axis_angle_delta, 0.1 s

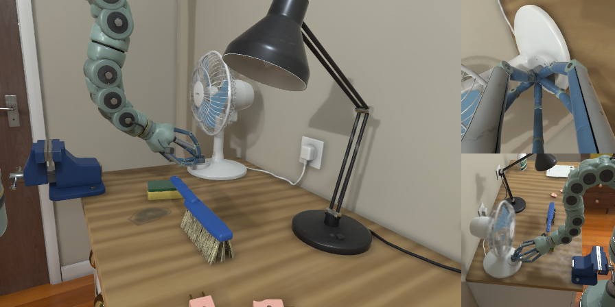R 642 135 59, 84 16 -51, -34 90 -27, 7, tips 0 -4 188, 11 -4 190, 5 7 188, -9 13 192, -11 -4 190. Camera 251 -698 320, 52 82 -26, 85 -52 6

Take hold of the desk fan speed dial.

position: 0.6 0.3 -0.2; rotation: 0.07 -0.01 -1.00 7.0; gripper: 0.0; thumb: 0.0 0.0 0.0; index: -0.9 0.3 -0.3; middle: -0.2 -0.3 -0.1; ring: 0.6 -0.9 -0.4; little: 0.8 0.2 -0.3
